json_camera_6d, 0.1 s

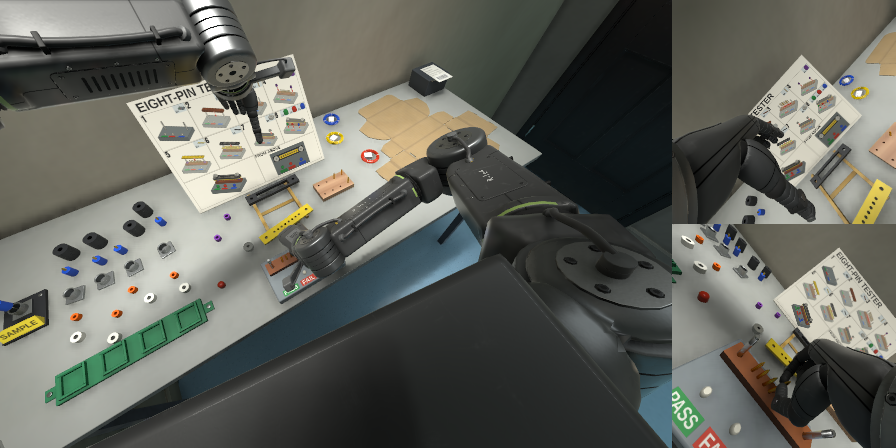R -105 67 616, -1 42 91, -69 -66 30, 0, tips 15 31 90, 16 44 92, 5 38 52, -9 35 47, -18 35 43. L -165 -201 484, 0 51 86, 40 79 -47, 81, tips 13 10 103, 18 -89 104, 3 -90 105, -11 -90 102, -24 -88 86. Base. Camera 1434, 0 -51 -86
{"right": {"position": [-0.105, 0.067, 0.616], "rotation": [-0.723, 0.622, -0.301, -0.690, -0.660, 0.297], "gripper": 0.000, "thumb": [0.015, 0.031, 0.090], "index": [0.016, 0.044, 0.092], "middle": [0.005, 0.038, 0.052], "ring": [-0.009, 0.035, 0.047], "little": [-0.018, 0.035, 0.043]}, "left": {"position": [-0.165, -0.201, 0.484], "rotation": [0.915, -0.346, 0.208, 0.404, 0.785, -0.469], "gripper": 0.081, "thumb": [0.013, 0.010, 0.103], "index": [0.018, -0.089, 0.104], "middle": [0.003, -0.090, 0.105], "ring": [-0.011, -0.090, 0.102], "little": [-0.024, -0.088, 0.086]}, "base": [0.000, 0.000, 0.000]}

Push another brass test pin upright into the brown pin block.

{"right": {"position": [-0.105, 0.066, 0.622], "rotation": [-0.724, 0.621, -0.301, -0.690, -0.660, 0.297], "gripper": 0.000, "thumb": [0.015, 0.036, 0.087], "index": [0.017, 0.040, 0.089], "middle": [0.005, 0.038, 0.052], "ring": [-0.009, 0.035, 0.048], "little": [-0.018, 0.035, 0.043]}, "left": {"position": [-0.165, -0.201, 0.484], "rotation": [0.915, -0.346, 0.208, 0.404, 0.786, -0.468], "gripper": 0.081, "thumb": [0.013, 0.010, 0.103], "index": [0.018, -0.089, 0.104], "middle": [0.003, -0.090, 0.105], "ring": [-0.011, -0.090, 0.102], "little": [-0.024, -0.088, 0.086]}, "base": [0.000, 0.000, 0.000]}
